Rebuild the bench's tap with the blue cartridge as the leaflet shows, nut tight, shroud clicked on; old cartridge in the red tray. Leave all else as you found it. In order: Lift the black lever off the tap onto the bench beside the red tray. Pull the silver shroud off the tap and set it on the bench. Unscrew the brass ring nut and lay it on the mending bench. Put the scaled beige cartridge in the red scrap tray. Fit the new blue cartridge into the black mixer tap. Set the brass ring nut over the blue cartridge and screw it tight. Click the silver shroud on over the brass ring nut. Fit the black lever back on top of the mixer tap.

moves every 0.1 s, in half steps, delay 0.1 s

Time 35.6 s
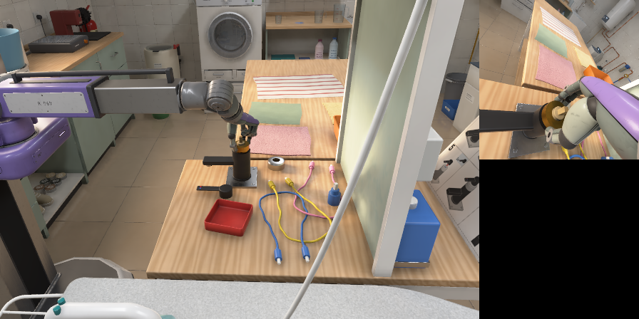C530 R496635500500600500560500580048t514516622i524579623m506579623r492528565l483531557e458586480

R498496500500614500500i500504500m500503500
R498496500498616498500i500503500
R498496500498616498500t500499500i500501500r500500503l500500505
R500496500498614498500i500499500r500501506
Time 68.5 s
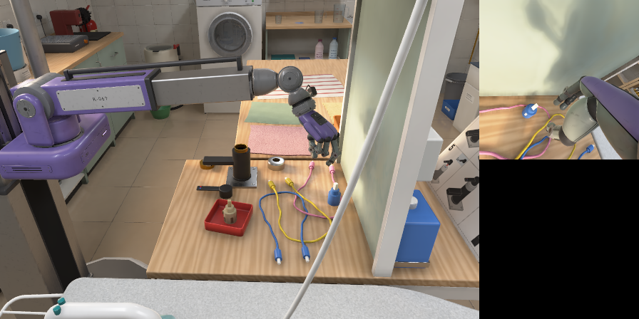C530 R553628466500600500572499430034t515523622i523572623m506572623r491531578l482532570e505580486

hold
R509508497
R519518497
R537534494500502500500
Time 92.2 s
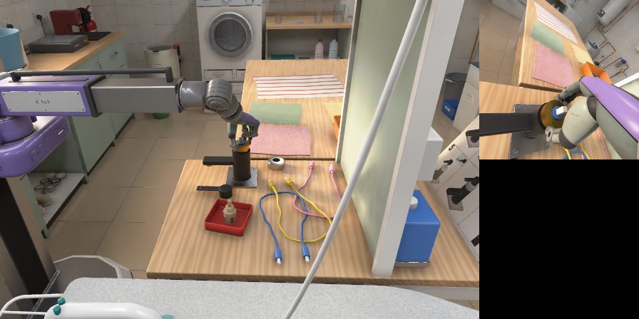C530 R497635500500600500566500575045t514517622i524577623m506577623r492529571l484531562e457586482

R498498500498614500500t504516497r500499496l501500497
R498498500498616498500
R498496500498614498500r500500497l500501498
R498498502498614500500
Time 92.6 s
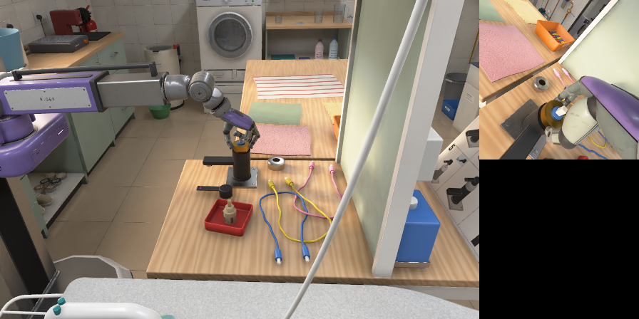C530 R497635500499600501600501504045t515517622i524577623m506576623r492528567l484530558e445586497

R500498502496616499500
R500496502496616499500i498492499r500501498
R500496500496616499500
R500496500498616500500
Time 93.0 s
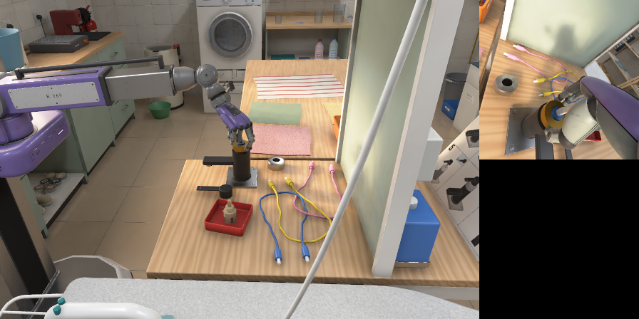C530 R497635500499600501571501430045t515516622i524577623m506576623r492528565l483531556e449586515

R502496500498616500500
R502496500498604502500
R502496500498586502500
R500496498498558502500t503509499i500496500m500496499
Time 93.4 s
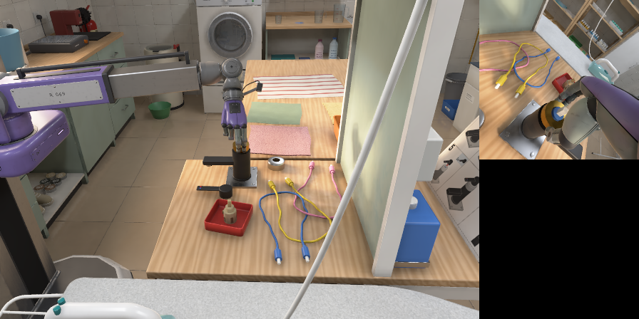C530 R497635500501600501498501400045t514516622i523577623m506576623r492529564l483531556e468586525

R500496498500530502500t501500500i500499500m500499500r500500501
R500498498500496502500t501499500i500501500m500501500r500500501
R500498498500462500500r500500499
R500498498500432500500t501499500i500501500m500501500r500500499
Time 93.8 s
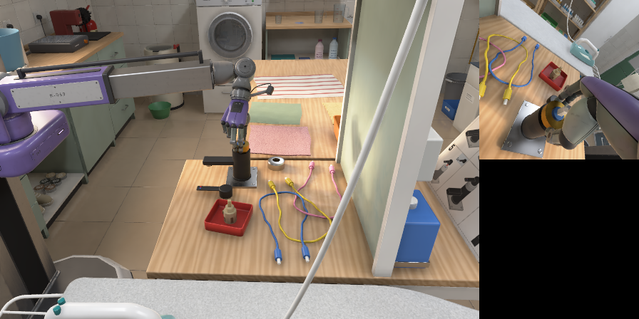C530 R497635500500600500475500403048t514515622i523578623m506577623r492529565l483531556e475586526

R498498500500406500500i500501500m500501500r499500500
R496496499500390500500t500496500i500503500m500504500r500500501
R496496497500384500500t500497500i500503500m500503500
R496498497502384498500t500499500r500500501l500500502
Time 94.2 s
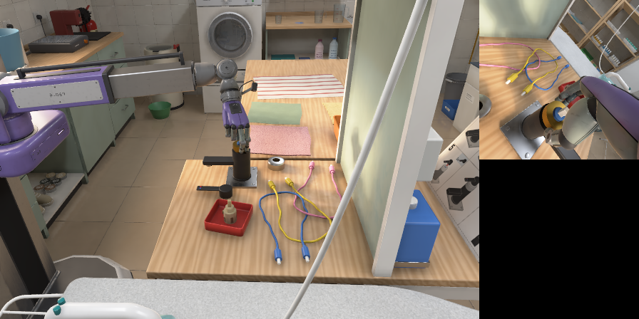C530 R497635500499600500536500407051t515513622i523579623m506579623r492529565l483531556e459586523

R496498497502386498500r499501505l500499505
R496496497502386498500r499501506l499500505
R498496498503384496500t500501500l499501507
R499498496503386496500i501501500r500501503l500500504
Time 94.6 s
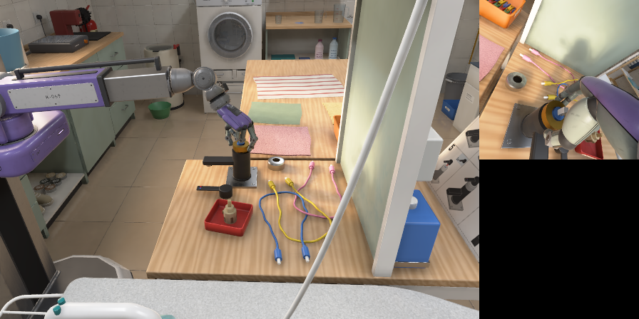C530 R497635501498600499593502464054t515512622i523581623m506581623r492529570l483531560e445586508

R499498496502386498500r500502506l500501505
R498498498504384499500t500504500i500496500m501496500l500501507
R498496498504382501500t500505500i500494500m501495500r500501504
R498496498504394501500m500495500
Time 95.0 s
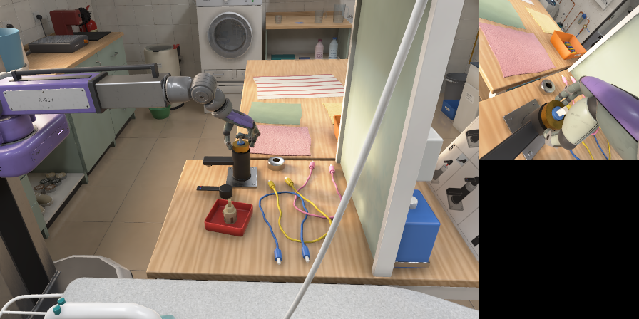C530 R497635500499600499590501544053t515513622i524581623m506581623r491531576l482532567e449586489

R500498498504412501500t500503500i500499500m500499500
R498498498504442501500t500501499i500499500m500498499
R498498498502472500500t501508499i499496500m500495499r500499497l501500498
Rt501514497i499491499m500492498r500499496l501499496
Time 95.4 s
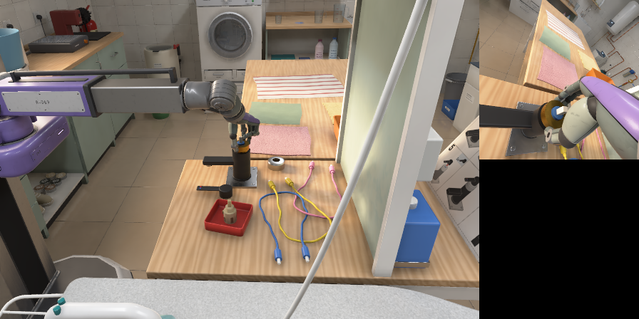C530 R497635500500600499547500588048t515516622i524579623m506578623r492531578l482532570e462586479

Rt501515497i499490499m500492498r500499496l502499496
Rt500516497i499489499m500491498r500499496l502499496
R496496499500504500500r500499496l501500496
R496496499500526500500r500499496l501499496
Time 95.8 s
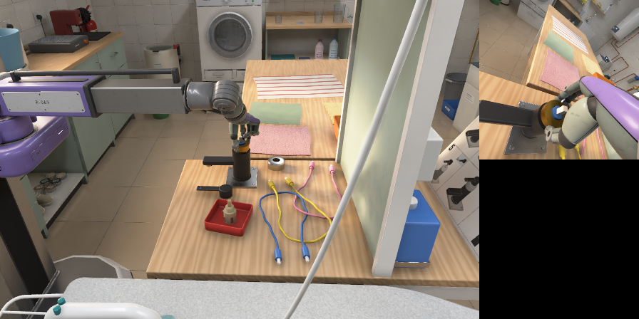C530 R497635500500600500544500590045t515517622i524578623m506576623r492530574l483531565e463586479

R498498498500552500500r500499496l501499496
R498498498500582500500t502516496i499491499r500499496l501500496
R498498498500604500500
R496498499500612498500t503516496r500499496l500500498
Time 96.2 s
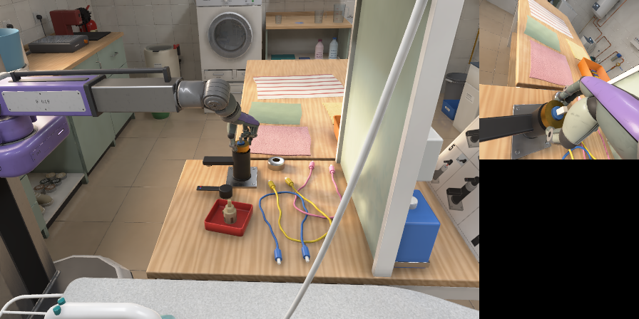C530 R497635500499600500572501569045t514517622i524577623m506576623r492529570l484530560e455586483

R496498499498614498500
R498498500498614500500t503516497r500500496l500500498
R498496500498616500500
R498496500496616497500
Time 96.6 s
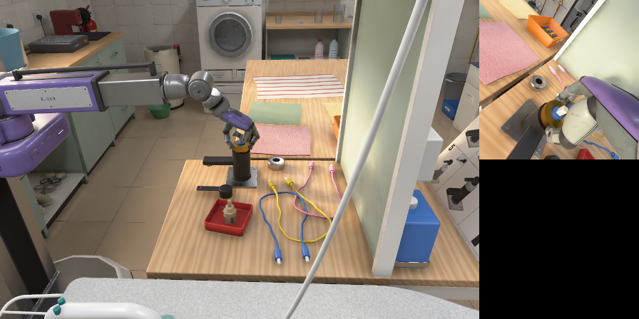C530 R497635500499600501600502495045t514517622i524577623m506576623r492528567l484530557e444586499

R500498502496616499500r500500497
R500496500496616499500
R500496500498616500500
R500496500498616500500
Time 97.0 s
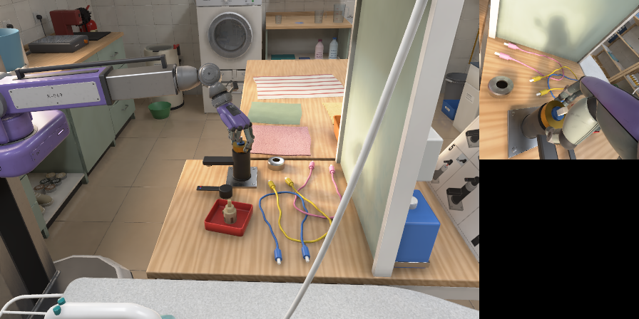C530 R497635500500600501563501422045t514517622i524577623m506576623r492528564l483531556e451586517

R500496500498612502500
R500496500498594502500
R500496498498572502500t503513498i499493500m500494499
R500496498500544502500t501504500i500498500m500498500r500500499
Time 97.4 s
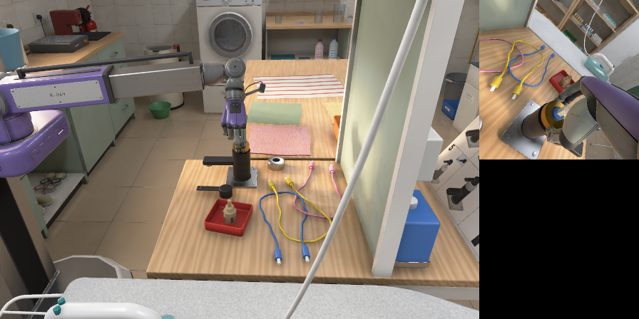C530 R497635500501600500491500400045t513517622i524577623m506576623r492528564l483531556e470586525

R500498498500516502500t501500500i500501500m500501500r500500501
R500498498500478502500t501499500r499500500
R500498498500446500500i500501500r500500499
R498498500500416500500t500499500i500501500m500501500r500500499
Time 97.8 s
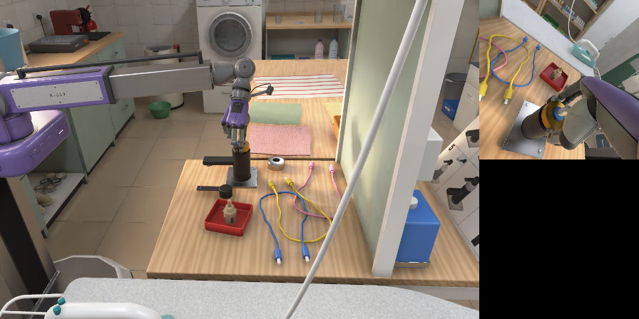C530 R497635500500600500478500402048t513515622i524578623m506578623r492528565l483531556e474586526

R496496499500398500500t500497500i500503500m500502500
R496496497500388500500t499496500i500503500m500503500
R496498497502384498500t500498500i500503500m500503500r500500501l500500501
R496498497502384498500t501500500r499501505l499500505
